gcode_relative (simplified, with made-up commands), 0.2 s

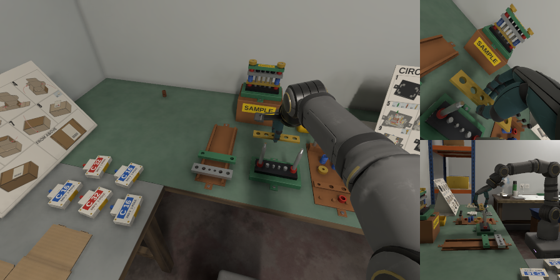R 490 91 951, 1 0 -100, 100 -1 1, 21, tips 13 22 104, 18 55 105, 3 55 105. Base. Camera 20 178 1345, 71 17 -69, 23 -97 0

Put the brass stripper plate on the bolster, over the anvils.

G91 G1 X-11.1 Y-12.1 Z-2.7 A0.0 B0.0 C0.0 S6.1
